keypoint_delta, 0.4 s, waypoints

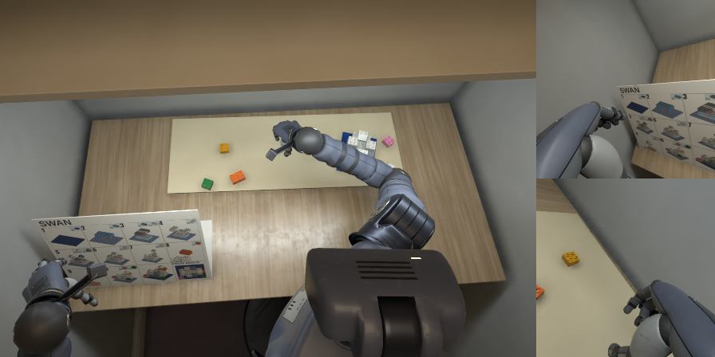R 62 965 504, 0 100 0, -44 0 90, 30, tips 15 16 124, 15 78 125, 6 44 74, -10 40 66, -22 39 59. L -402 758 60, 0 100 0, 74 0 -68, 96, tips 15 12 123, 21 -106 124, 4 -106 125, -13 -107 122, -28 -104 102. Camera 1098, 2 93 37, 100 -2 0

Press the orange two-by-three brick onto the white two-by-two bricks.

R372533446502501496497501504t499500500i500500500m499500500r500500500l501500500 L500500499499500500500500500
